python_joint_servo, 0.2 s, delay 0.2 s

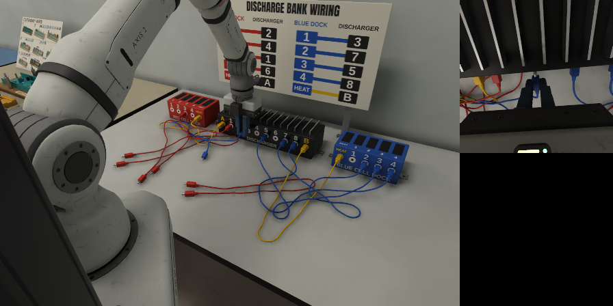R joints 38 55 87 0 39 7, 538 -374 816, -1 1 -100, -72 -70 0, 12. Torso joints 533. Base. Camera -309 -173 1316, 82 -15 -56, -21 -98 -4
arm.servo_j([0.666, 0.951, 1.516, 0.008, 0.685, 0.130])
arm.gripper.move(0.012)
torso.move(0.533)
base.move(0.000, 0.000, 0.000)

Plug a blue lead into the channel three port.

arm.servo_j([0.664, 0.962, 1.509, 0.004, 0.677, 0.129])
arm.gripper.move(0.000)
